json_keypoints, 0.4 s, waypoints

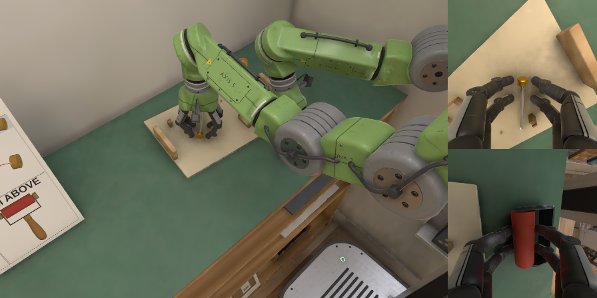R 409 40 25, -37 -1 -93, -93 3 37, 31, tips 18 -21 145, 18 26 147, -18 26 147, -18 -21 145. L 585 196 23, -1 1 -100, 71 70 0, 27, tips 18 22 146, 18 -22 147, -18 -22 147, -18 22 147. Base. Camera 118 552 712, 44 -41 -80, -67 -74 1
{"right": {"points": [452.8, 40.8, 136.7, 432.3, 39.0, 15.7, 384.7, 40.4, 34.6], "thumb": [18.5, -21.3, 145.4], "index": [18.4, 26.0, 147.0], "middle": [-18.4, 26.3, 146.6], "ring": [-18.4, -20.9, 145.2]}, "left": {"points": [587.1, 194.6, 143.4, 602.4, 212.4, 23.4, 568.6, 179.2, 23.5], "thumb": [18.3, 21.6, 146.3], "index": [18.4, -21.8, 146.7], "middle": [-18.4, -21.8, 146.5], "ring": [-18.4, 21.7, 146.5]}, "base": [0.0, 0.0, 0.000]}

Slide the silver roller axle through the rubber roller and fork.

{"right": {"points": [452.8, 40.8, 136.9, 425.3, 39.4, 18.7, 391.9, 40.3, 32.0], "thumb": [18.5, -3.8, 139.0], "index": [16.4, -3.1, 136.0], "middle": [-20.4, -3.7, 134.6], "ring": [-20.4, 6.1, 133.2]}, "left": {"points": [588.3, 193.1, 143.0, 601.8, 209.0, 23.0, 572.0, 179.7, 23.1], "thumb": [18.3, 17.6, 146.3], "index": [18.4, -16.8, 146.7], "middle": [-18.4, -17.7, 146.5], "ring": [-18.4, 17.6, 146.5]}, "base": [0.0, 0.1, 0.000]}
